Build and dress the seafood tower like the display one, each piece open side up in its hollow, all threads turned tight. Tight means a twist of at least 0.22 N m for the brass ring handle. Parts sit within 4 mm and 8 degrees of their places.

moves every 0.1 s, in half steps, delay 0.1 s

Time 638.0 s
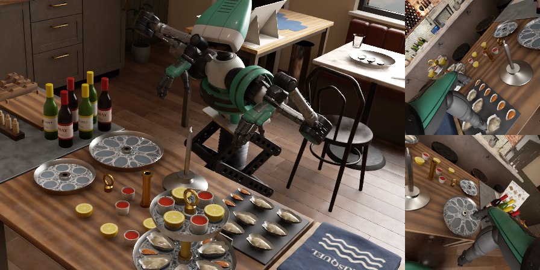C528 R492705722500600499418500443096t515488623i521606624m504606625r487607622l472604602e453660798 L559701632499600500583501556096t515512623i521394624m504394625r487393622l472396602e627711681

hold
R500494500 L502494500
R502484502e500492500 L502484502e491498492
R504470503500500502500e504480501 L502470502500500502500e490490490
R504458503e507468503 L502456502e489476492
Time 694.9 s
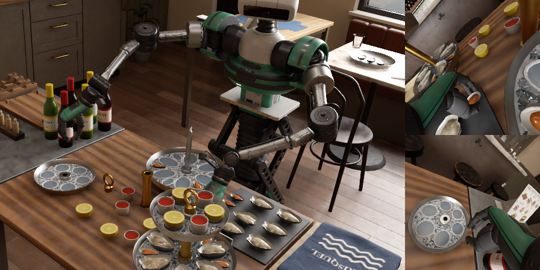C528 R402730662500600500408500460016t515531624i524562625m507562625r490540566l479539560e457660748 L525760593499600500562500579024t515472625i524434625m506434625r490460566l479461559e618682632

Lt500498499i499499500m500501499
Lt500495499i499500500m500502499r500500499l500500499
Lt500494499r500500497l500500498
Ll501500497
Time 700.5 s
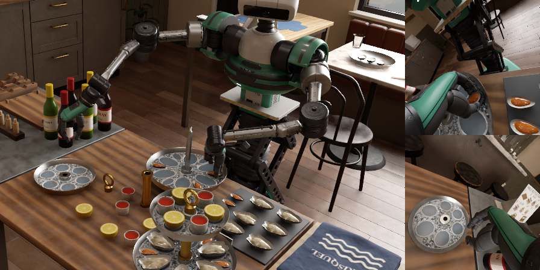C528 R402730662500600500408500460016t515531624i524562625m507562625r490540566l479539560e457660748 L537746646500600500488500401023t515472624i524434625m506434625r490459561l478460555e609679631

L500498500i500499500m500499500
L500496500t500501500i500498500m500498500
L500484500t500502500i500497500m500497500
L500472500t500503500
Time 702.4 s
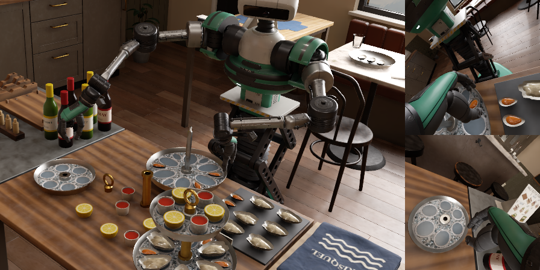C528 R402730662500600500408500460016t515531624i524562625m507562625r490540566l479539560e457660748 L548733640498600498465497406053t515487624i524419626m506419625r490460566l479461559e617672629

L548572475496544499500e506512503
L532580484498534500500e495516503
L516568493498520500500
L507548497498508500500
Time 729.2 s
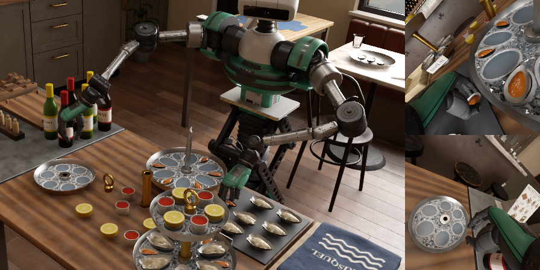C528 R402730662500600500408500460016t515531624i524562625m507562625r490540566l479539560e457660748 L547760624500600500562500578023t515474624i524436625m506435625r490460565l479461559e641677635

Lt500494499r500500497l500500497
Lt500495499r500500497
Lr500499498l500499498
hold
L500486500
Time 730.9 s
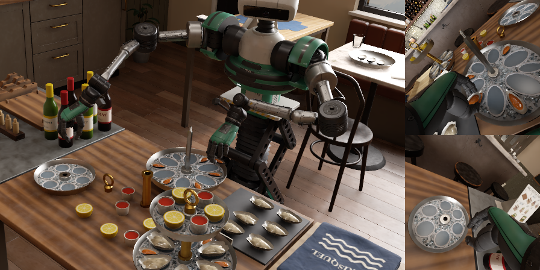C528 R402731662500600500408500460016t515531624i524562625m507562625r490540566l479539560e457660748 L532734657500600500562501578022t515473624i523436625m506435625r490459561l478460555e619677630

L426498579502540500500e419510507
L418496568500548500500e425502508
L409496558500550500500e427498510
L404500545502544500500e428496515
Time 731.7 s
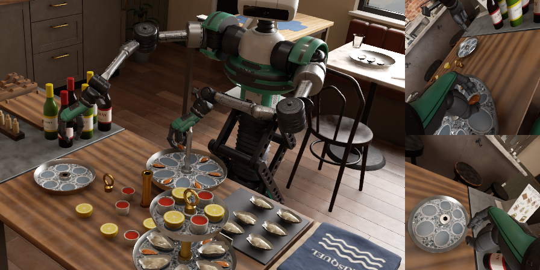C528 R402731662500600500408500460016t515531624i524562625m507562625r490540566l479539560e457660748 L499738676501600500592499539022t515473624i523436625m506435625r490459561l478460555e590679636

hold
hold
hold
hold
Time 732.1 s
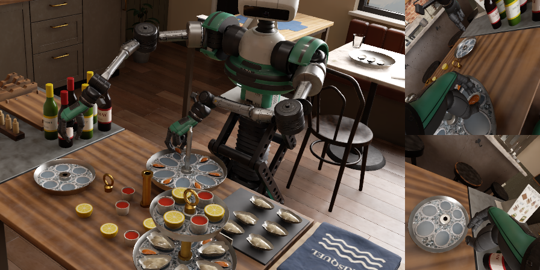C528 R402730662500600500408500460016t515531624i524562625m507562625r490540566l479539560e457660748 L498741676500600500592500539022t515473624i523436625m506435625r490459561l478460555e590680636

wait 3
L500506500500498500500
L498514500500496500500
L498520500500496500500
L500520498500496500500
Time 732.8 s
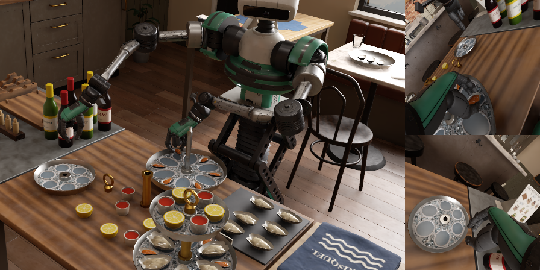C528 R402730662500600500408500460016t515531624i524562625m507562625r490540566l479539560e457660748 L498742676500600500591500540022t515473624i523436625m506435625r490459561l478460555e590682637

L500518498
L500512500
hold
hold
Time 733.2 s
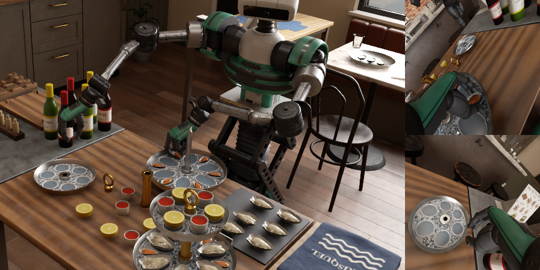C528 R402730662500600500408500460016t515531624i524562625m507562625r490540566l479539560e457660748 L498746676500600500591500542022t515473624i523436625m506435625r490459561l478460555e590683638

Lt500497500r500500499
Lt500499500i500501500m500501500r500500499
Lt500501500i500499500m500499500r500500501
L500496500i500498500m500498500r500500501
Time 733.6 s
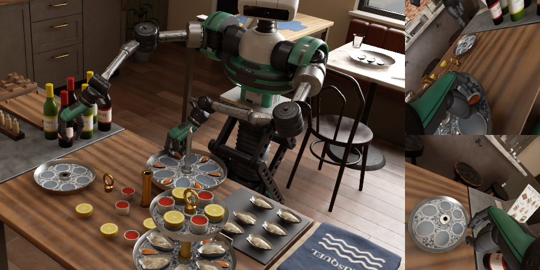C528 R402730662500600500408500460016t515531624i524562625m507562625r490540566l479539560e457660748 L498746676500600500591500542023t515474625i524436625m506435625r490459561l478460555e590683638

L500484500t500501500i500497500m500497500
L500472500t500502500i500497500m500497500
L500468500i500497500m500497500r500500502l500500502
L502472500t500501500i500497500l501501503e499482494
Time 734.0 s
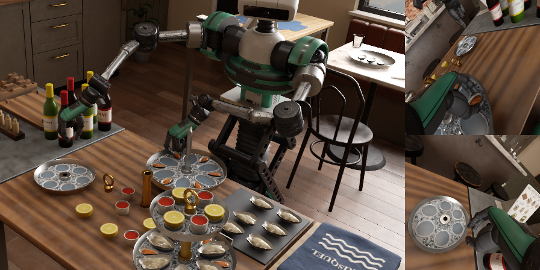C528 R402730662500600500408500460016t515531624i524562625m507562625r490540566l479539560e457660748 L498742676500600500591500542028t515476624i524433625m506432625r490459562l478460555e590682637

L502482500r500501503
Lr500500502l500501502
L500500500r500500502
Ll500500501
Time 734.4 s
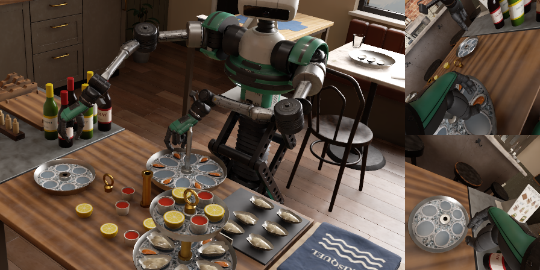C528 R402730662500600500408500460016t515531624i524562625m507562625r490540566l479539560e457660748 L498739676500600500591500542031t515476624i524430625m506431625r490459566l478461559e590680636

hold
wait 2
L490482488500510498500t500501500m500499500
L478462475498520498500
L467442459497532495500
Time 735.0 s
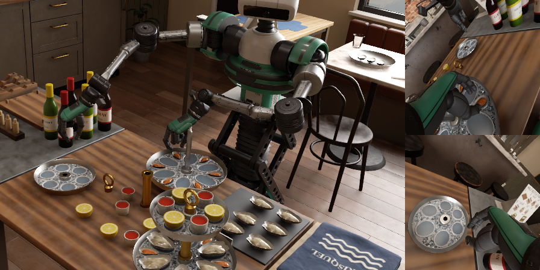C528 R402730662500600500408500460016t515531624i524562625m507562625r490540566l479539560e457660748 L496735674501600500594499535032t515477624i524430625m506430625r490459566l479461559e590677635

L461432448497540495500
L460436431499548496500
L465450416498552498500
L472472401500554502500
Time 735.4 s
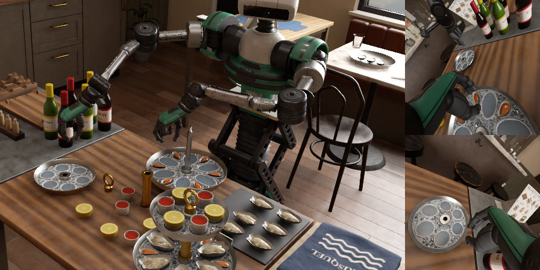C528 R402730662500600500408500460016t515531624i524562625m507562625r490540566l479539560e457660748 L488723659504600497600496502032t515477624i524430625m506430625r490459566l479461559e590668633

L481492395501554504500
L500518396502556502500
L514538403504556503500
L526554417506552503500
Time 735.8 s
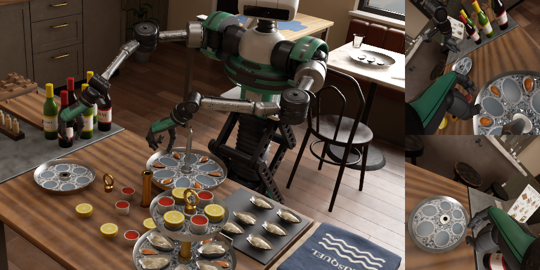C528 R402730662500600500408500460016t515531624i524562625m507562625r490540566l479539560e457660748 L488727635500600498591499459032t515477624i524430625m506430625r490459566l479461559e591671633

L531560433506544503500
L524558458502528500500
L512548482500514500500
L503528494
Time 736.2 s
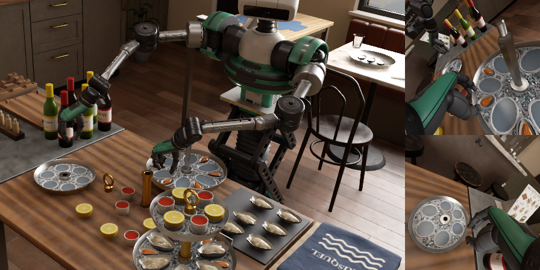C528 R402730662500600500408500460016t515531624i524562625m507562625r490540566l479539560e457660748 L492737627500600500583500444032t515477624i524430625m506430625r490459566l479461559e588678637

hold
hold
hold
hold
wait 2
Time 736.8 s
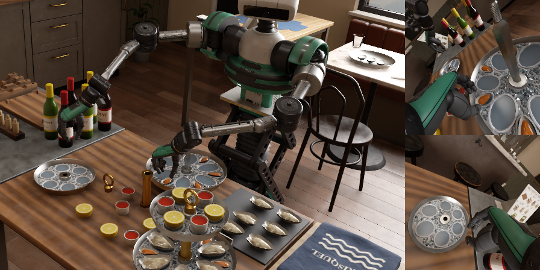C528 R402730662500600500408500460016t515531624i524562625m507562625r490540566l479539560e457660748 L492738627500600500582500443032t515477624i524430625m506430625r490459566l479461559e588679637

L502504500
L504510499500498500500
L504516499
L502522498500498500500e500502500
L502524500e498502502
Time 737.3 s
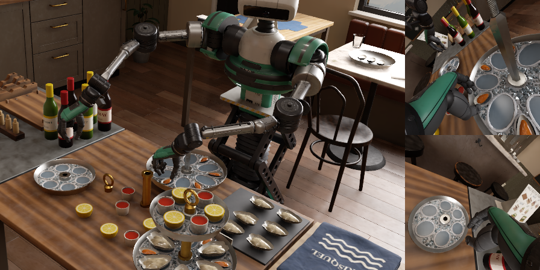C528 R402730662500600500408500460016t515531624i524562625m507562625r490540566l479539560e457660748 L492742627500600500583500444032t515477624i524430625m506430625r490459566l479461559e588680637

L502520500
L500516502
L500512500
hold
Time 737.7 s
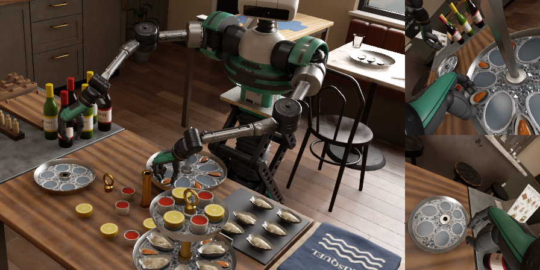C528 R402730662500600500408500460016t515531624i524562625m507562625r490540566l479539560e457660748 L492746627500600500583500444032t515477624i524430625m506430625r490459566l479461559e587681638

hold
hold
Lt500494500i500504500m500505500
hold
Lt500495500i500504500m500505500
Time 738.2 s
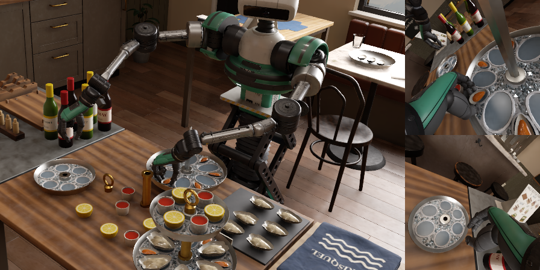C528 R402730662500600500408500460016t515531624i524562625m507562625r490540566l479539560e457660748 L492746627500600500583500444025t515473625i524433625m506433625r490459566l479461559e587681638

Lt500500499i500505500m500505500
Lt500497499i500501500m500501500
Lt501494498r500500498l500500498
Lt501493499i500500499m500501499r500500497
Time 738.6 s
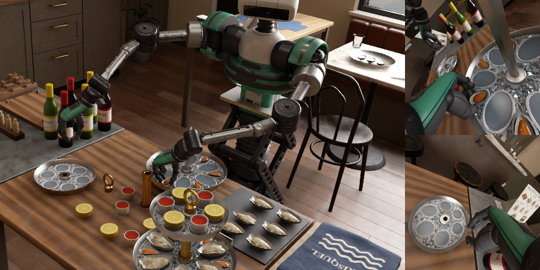C528 R402730662500600500408500460016t515531624i524562625m507562625r490540566l479539560e457660748 L492746627500600500583500444024t515473624i524434626m506434626r490459565l479461559e587681638

Ll501500497
Lt500496500i499503500r499500497
Li499503500l500499498
hold
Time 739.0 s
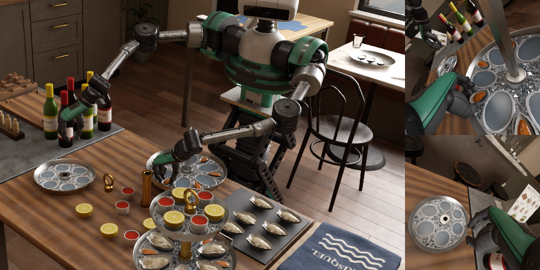C528 R402730662500600500408500460016t515531624i524562625m507562625r490540566l479539560e457660748 L492746627500600500583500444023t515472625i523434626m506434625r490459562l479460556e587681638

hold
hold
L502498502500502500500
L503498505500508500500
L501500504500510500500
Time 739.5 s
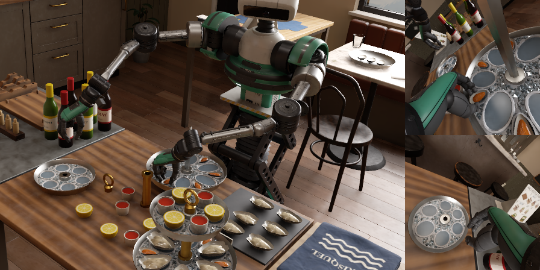C528 R402730662500600500408500460016t515531624i524562625m507562625r490540566l479539560e457660748 L493745627500600500582500442023t515472625i523434626m506434625r490459561l478460555e587681638

hold
L502502502
Lt501495499i500502499m500503499
hold
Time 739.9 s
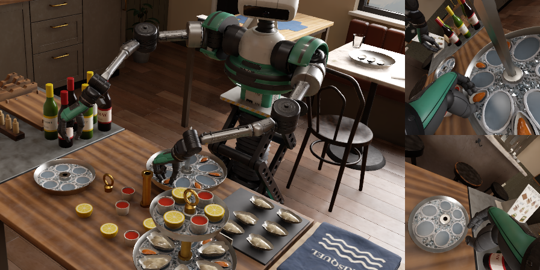C528 R402730662500600500408500460016t515531624i524562625m507562625r490540566l479539560e457660748 L493746628500600500580500440022t515472625i523434625m506434625r490459561l478460555e587681638

hold
L500500500t500498500i500501500m500501500
Lt500501500i500500501m500500501
Li500499500m500499500
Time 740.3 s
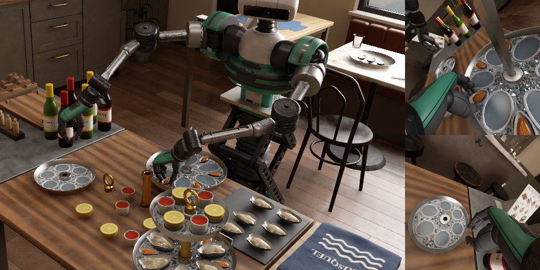C528 R402730662500600500408500460016t515531624i524562625m507562625r490540566l479539560e457660748 L493745628500600500580500440023t514472625i524434626m507434626r490459561l478460555e587681638

Lt500502500i500498500m500498500
Lt500502500i500497500m500497500
Lt500503500i500497500m500497500
Lt500503500r500500501l500500501
Lr500500502l500500502
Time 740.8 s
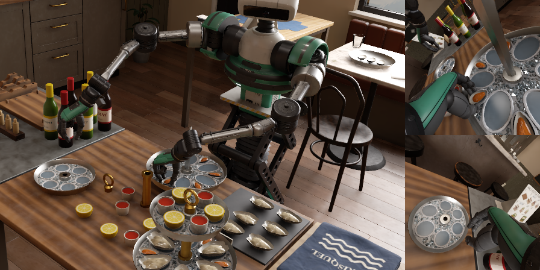C528 R402730662500600500408500460016t515531624i524562625m507562625r490540566l479539560e457660748 L493746628500600500580500440031t514476625i524430625m507430626r490459562l478460556e587681638

Lt501501500
Lt501500500r500500502l500500502
Lr500500502
Lr500500502
L500498500r500500502l501500501
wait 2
Ll500501501
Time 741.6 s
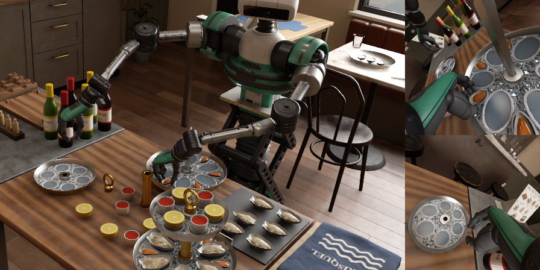C528 R402730662500600500408500460016t515531624i524562625m507562625r490540566l479539560e457660748 L493746628500600500580500440031t515476625i524430625m507430626r490459566l478461559e587681638

hold
L500492500
L500478500l501500500
L500468500
L500466500
L502476500
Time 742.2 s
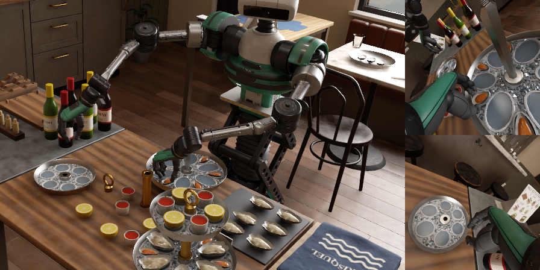C528 R402730662500600500408500460016t515531624i524562625m507562625r490540566l479539560e457660748 L492740628500600500580500440031t515476625i524430625m507430626r490459566l479461559e588679637

L502488500
hold
hold
hold
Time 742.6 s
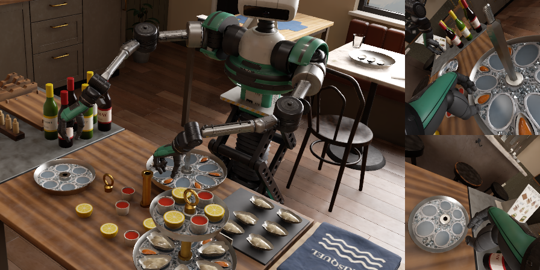C528 R402730662500600500408500460016t515531624i524562625m507562625r490540566l479539560e457660748 L493739628500600500580500440031t515476625i524430625m507430626r490459566l479461559e588678637

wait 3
L519494487500490500500t500505500i500495500m500495500
L538486471500478500500t500510500i500489500m500489500
L562480455500466500500t500515500i500485500m500485500
L576476445500460500500e597480470
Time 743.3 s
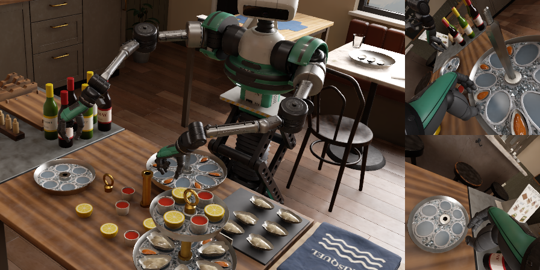C528 R402731662500600500408500460016t515531624i524562625m507562625r490540566l479539560e457660748 L500736622500600500588500453051t515486625i524420626m507420626r490459566l479461559e599677633

L585478439500454500500e602478477
L586482435502452500500e600478487
L588488435502452500500
L588494435500452498500
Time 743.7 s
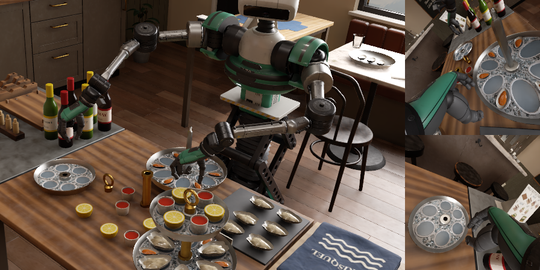C528 R402730662500600500408500460016t515531624i524562625m507562625r490540566l479539560e457660748 L518732608499600500599501486063t515492625i524414625m507414626r490459566l479461559e620673629

L588496433500452498500
L588498433500452500500
L590500434500452500500
L590504436500452500500e562480514
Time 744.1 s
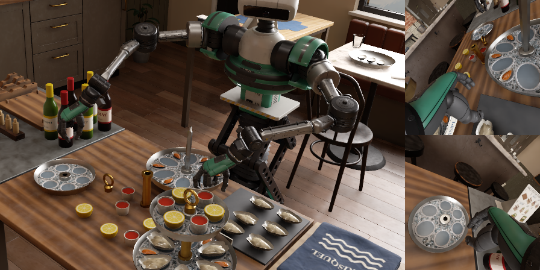C528 R402730662500600500408500460016t515531624i524562625m507562625r490540566l479539560e457660748 L535732596499600500599501517063t515492625i524414625m507414626r490459566l479461559e637670631

L588512435500452500500
L586520435500452498500
L583534439500450498500
L581542440498450500500
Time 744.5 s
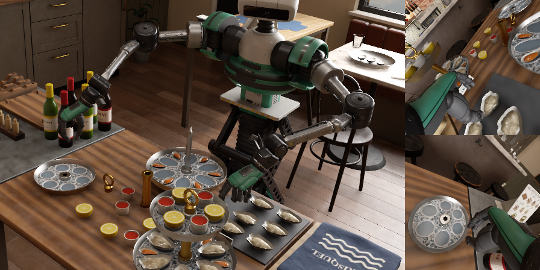C528 R402730662500600500408500460016t515531624i524562625m507562625r490540566l479539560e457660748 L554735582499600501586500551063t515492625i524414625m507414626r490459566l479461559e647668635

L576552445498454500500
L564554451500460500500
L543552467500472498500
L519544485498486498500
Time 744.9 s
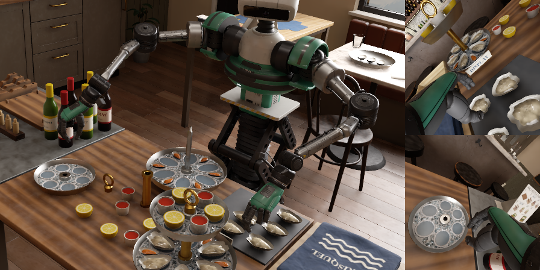C528 R402730662500600500408500460016t515531624i524562625m507562625r490540566l479539560e457660748 L569746571499600501566500576063t515492625i524414625m507414626r490459566l479461559e649670636

L505526497498496500500
L500508500
L500500500
hold
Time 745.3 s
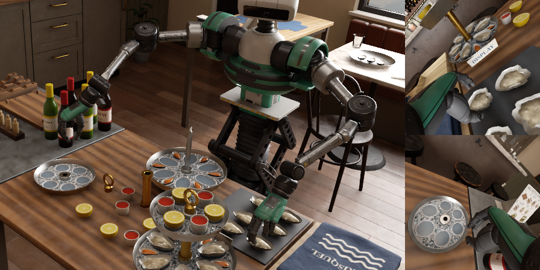C528 R402730662500600500408500460016t515531624i524562625m507562625r490540566l479539560e457660748 L570751570500600500563501578063t515492625i524414625m507414626r490459566l479461559e648671636

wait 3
L500506502500498500500
L502514502500496500500
L502520502e493500497
L502524500500498500500
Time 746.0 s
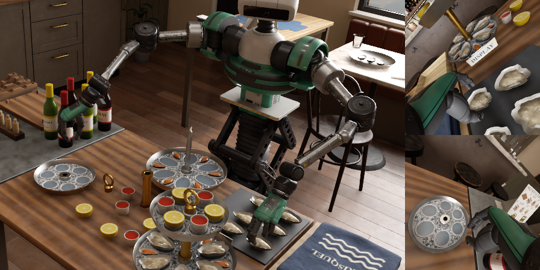C528 R402730662500600500408500460016t515531624i524562625m507562625r490540566l479539560e457660748 L570753570500600500562500579063t515492625i524414625m507414626r490459566l479461559e648672636

L502520500
L502518502
hold
L500502500
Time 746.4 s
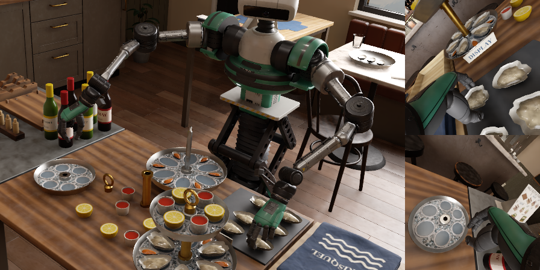C528 R402730662500600500408500460016t515531624i524562625m507562625r490540566l479539560e457660748 L570757570500600500561500579063t515492625i524414625m507414626r490459566l479461559e647673636

hold
hold
Lt500495500i500505500m500505500
hold
Lt500495500i500505500m500505500
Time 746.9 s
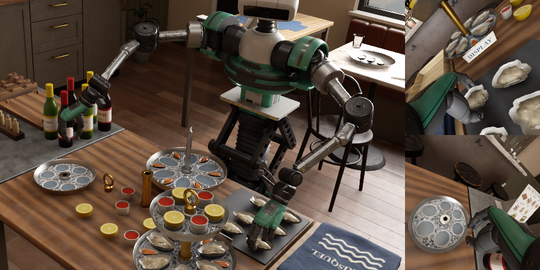C528 R402730662500600500408500460016t515531624i524562625m507562625r490540566l479539560e457660748 L570757570500600500561500579056t515489625i524418626m507418626r490459566l479461559e646673636

Lt500496500i500505500m500505500
Li500505500m500505500
Lt500502500i500499500m500506500
Lt500500499i500501500m500501500
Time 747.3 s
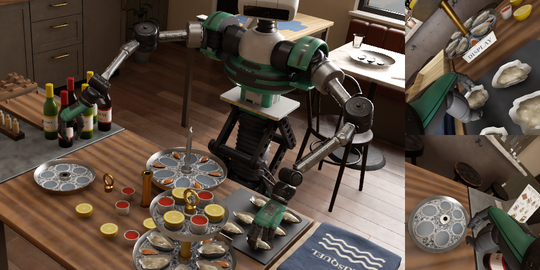C528 R402730662500600500408500460016t515531624i524562625m507562625r490540566l479539560e457660748 L570757570500600500561500579051t515488625i524421626m507423626r490459566l479461559e646673636

Lt500494499i500502499m500501499r500500499l500500499
Lt500492499i500503499r500500497l500500497
Li500503500m500503499
Lt501495500r500500497l501500497
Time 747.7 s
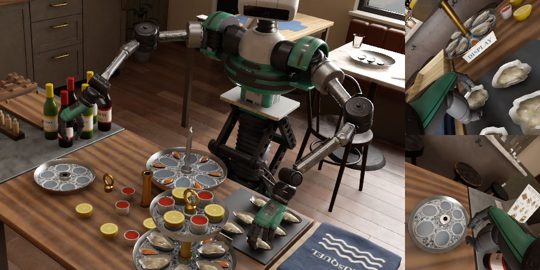C528 R402730662500600500408500460016t515531624i524562625m507562625r490540566l479539560e457660748 L570757570500600500561500579050t515486624i524421625m507423625r490460563l479461557e646673636

Lr500500497l500499498
hold
L498488502t500495500r500499498l500499499
L496466501500498500500
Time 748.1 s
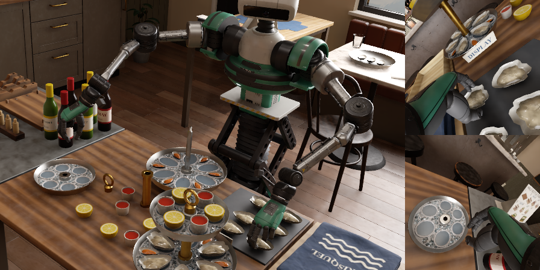C528 R402730662500600500408500460016t515531624i524562625m507562625r490540566l479539560e457660748 L570757570500600500561500579049t515487624i524422626m507423625r490459561l478460555e647673636

L478446506500492500500
L452436517500484500500
L428436525500478500500
L415440529500474498500
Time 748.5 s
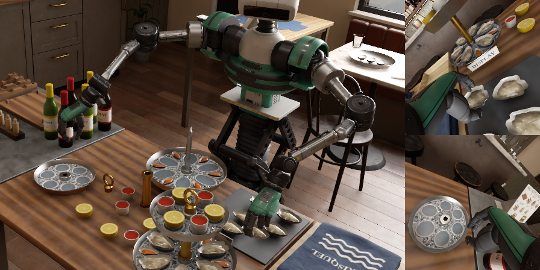C528 R402730662500600500408500460016t515531624i524562625m507562625r490540566l479539560e457660748 L561744573499600500553500585049t515487624i524422626m507423625r490459560l478459555e645671634

L408446533500472500500
L407456541500470500500e433502479
L409466548500470500500
L410474556500470500500
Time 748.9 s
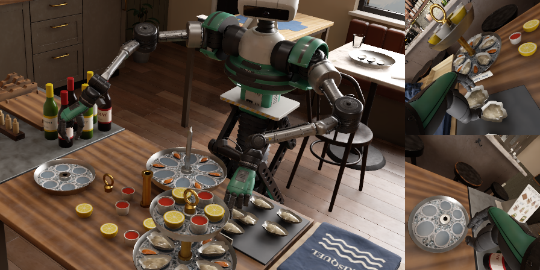C528 R402730662500600500408500460016t515531624i524562625m507562625r490540566l479539560e457660748 L542735582499600500533500594049t515487624i524422626m507423625r490459560l478459555e631672630

L413482563500472500500
L416490567500472498500
L417496572500472498500e402510504
L417498572500472500500e398508511
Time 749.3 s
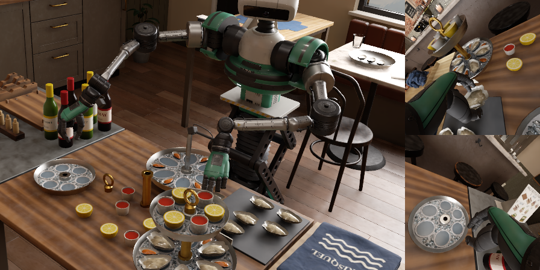C528 R402730662500600500408500460016t515531624i524562625m507562625r490540566l479539560e457660748 L523733596500600500512500599049t515487624i524422626m507423625r490459560l478459555e612675630

L419498572498472500500e397510519
L421500574500472500500e397512529
L424498579500472500500e397512537
L429496582500472500500e400508546
